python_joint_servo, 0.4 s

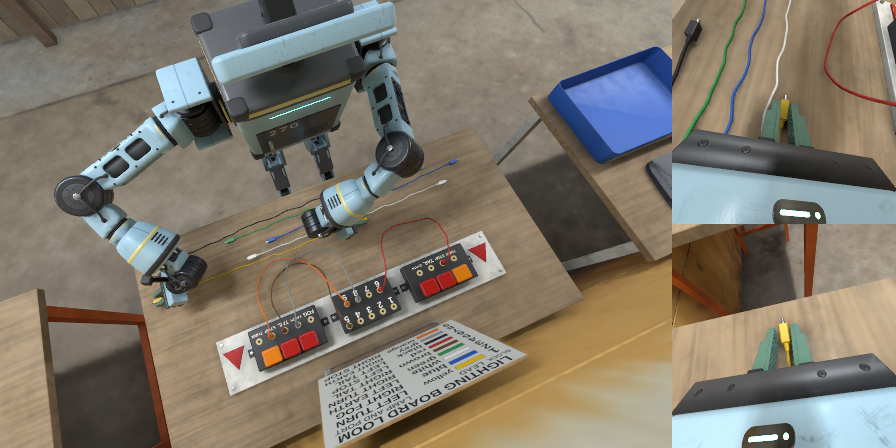R joints 109 75 -124 107 40 -92 -43, 375 -604 875, -1 -77 -64, -100 2 0, 19. L joints 112 -9 -127 86 96 -103 2, 392 87 875, 3 76 -64, 100 -2 1, 12. Torso joints 460. Base. Camera 689 -137 1885, -30 13 -95, 40 91 0
right.servo_j([1.901, 1.313, -2.158, 1.867, 0.700, -1.606, -0.746])
right.gripper.move(0.019)
left.servo_j([1.954, -0.158, -2.216, 1.507, 1.678, -1.796, 0.029])
left.gripper.move(0.012)
torso.move(0.460)
base.move(0.000, 0.000, 0.000)

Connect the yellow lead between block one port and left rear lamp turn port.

right.servo_j([1.901, 1.315, -2.157, 1.863, 0.705, -1.596, -0.751])
right.gripper.move(0.000)
left.servo_j([1.957, -0.156, -2.212, 1.506, 1.676, -1.792, 0.025])
left.gripper.move(0.000)
